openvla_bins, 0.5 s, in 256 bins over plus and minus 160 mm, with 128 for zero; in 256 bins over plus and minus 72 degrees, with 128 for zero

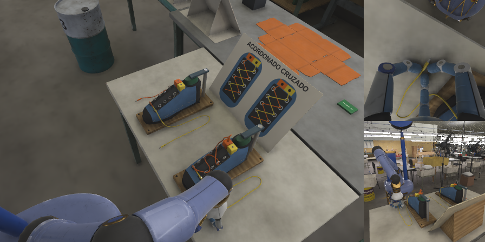R 93 321 834, -1 62 79, -42 -71 56, 15, tips 0 -15 132, 14 8 132, -13 8 132. Base. Camera 856, 0 -61 -79

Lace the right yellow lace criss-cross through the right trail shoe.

128 127 127 128 128 128 8 128 132 128 124 126 128 131 126 128 128 128 128
